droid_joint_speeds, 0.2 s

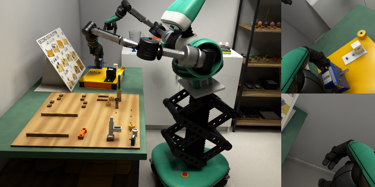R joints 137 86 -86 112 -102 96 -136, 482 -420 1052, 0 0 -100, 92 -39 0, 26, tips 15 26 124, 24 68 125, 7 67 125, -10 40 66, -22 39 59. L joints 115 2 -85 43 127 -86 -64, 588 -79 965, -1 1 -100, 31 95 0, 36, tips 15 -21 124, 24 -72 126, 6 -72 125, -10 -43 56, -22 -42 51. Torso joints 140. Base. Camera 684 1410 1378, -21 -90 -38, -98 21 3

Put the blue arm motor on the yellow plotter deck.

[0.00, 0.01, 0.00, -0.01, 0.00, -0.01, -0.01, 0.72, 0.000, 0.000, 0.000, 0.000, 0.000, 0.000, 0.000, 0.000, 0.000, 0.000, 0.000, 0.000, 0.000, 0.000, 0.000, -0.07, -0.02, -0.01, 0.03, -0.06, 0.05, -0.05, 0.78, 0.000, 0.000, 0.000, 0.000, 0.000, 0.000, 0.000, 0.000, 0.000, 0.000, 0.000, 0.000, 0.000, 0.000, 0.000, 0.000, 0.000, 0.000, 0.00]
